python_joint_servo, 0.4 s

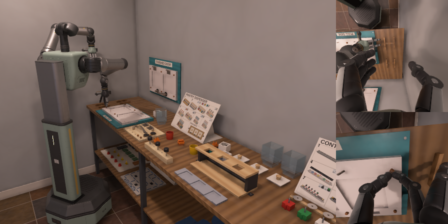R joints 86 8 -110 88 -69 -3 113, 483 2 887, -1 0 -100, 54 84 0, 0, tips 0 -9 145, 23 102 130, 0 6 148, -23 100 131. L joints 140 18 -133 82 -76 49 12, 578 192 1272, -1 0 -100, 63 77 -1, 76, tips 0 48 145, 23 -46 147, 0 -46 146, -23 -46 147. Torso joints 822. Base. Camera -1442 -1523 1619, 86 39 -32, 41 -91 0
right.servo_j([1.500, 0.136, -1.925, 1.539, -1.205, -0.056, 1.971])
right.gripper.move(0.000)
right.move_thumb(0.000, -0.009, 0.145)
right.move_index(0.023, 0.102, 0.130)
right.move_middle(0.000, 0.006, 0.148)
right.move_ring(-0.023, 0.100, 0.131)
left.servo_j([2.439, 0.322, -2.319, 1.437, -1.327, 0.861, 0.214])
left.gripper.move(0.076)
left.move_thumb(0.000, 0.048, 0.145)
left.move_index(0.023, -0.046, 0.147)
left.move_middle(0.000, -0.046, 0.146)
left.move_ring(-0.023, -0.046, 0.147)
torso.move(0.822)
base.move(0.000, 0.000, 0.000)

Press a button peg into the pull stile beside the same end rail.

right.servo_j([1.477, 0.125, -1.938, 1.505, -1.187, -0.066, 1.950])
right.move_thumb(0.000, -0.007, 0.144)
right.move_index(0.023, 0.098, 0.133)
right.move_middle(0.000, 0.000, 0.145)
right.move_ring(-0.023, 0.098, 0.133)
left.servo_j([2.438, 0.321, -2.320, 1.434, -1.327, 0.862, 0.213])
left.move_thumb(0.000, 0.048, 0.144)
